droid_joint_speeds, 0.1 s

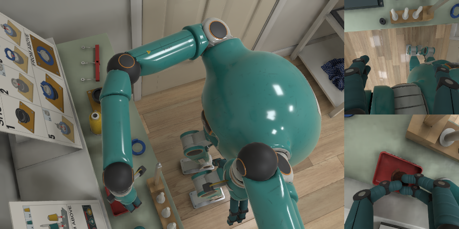R joints 134 15 -81 69 102 -88 -40, 469 163 42, -1 0 -100, -54 84 1, 0, tips 0 -8 129, 12 8 132, -12 2 129. L joints 151 102 -56 141 -29 108 -5, 220 247 233, 0 0 -100, 0 -100 0, 126, tips 0 75 145, 12 -74 147, -12 -74 147. Torso joints 321. Base. Camera 462 362 989, -20 -41 -89, -96 26 9

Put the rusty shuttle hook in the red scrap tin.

[-0.07, 0.03, -0.02, 0.00, -0.05, 0.03, -0.05, 1.00, 0.000, 0.000, 0.000, 0.000, 0.000, 0.000, 0.000, 0.000, 0.000, 0.00, 0.00, 0.00, 0.00, 0.00, 0.00, 0.00, 0.00, 0.000, 0.000, 0.000, 0.000, 0.000, 0.000, 0.000, 0.000, 0.000, 0.000, 0.000, 0.000, 0.00]
